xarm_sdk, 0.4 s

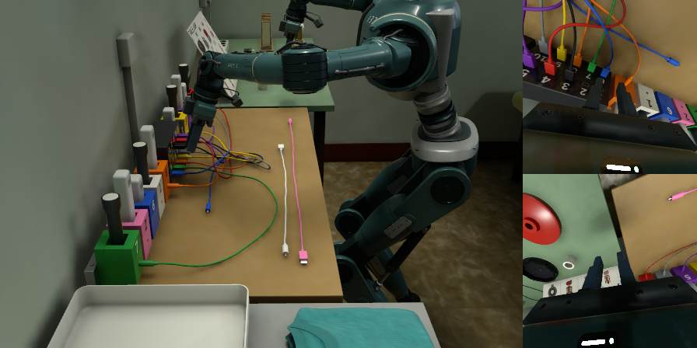R 433 -330 181, 22 3 -98, -15 99 0, 26. L 527 351 112, 31 15 -94, -45 89 -1, 26. Base. Camera 24 1534 638, 24 -87 -43, -97 -25 -2
right.set_servo_cartesian([432.6, -330.1, 180.6, -179.9, 12.7, -171.4])
right.set_gripper_position(203)
left.set_servo_cartesian([527.1, 350.9, 112.1, -179.6, 20.4, -152.9])
left.set_gripper_position(199)
base.move(0.0, 0.0, 0.0)

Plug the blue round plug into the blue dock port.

right.set_servo_cartesian([432.6, -330.1, 180.2, -179.9, 12.7, -171.4])
left.set_servo_cartesian([499.0, 360.2, 137.7, -179.7, 20.1, -134.1])
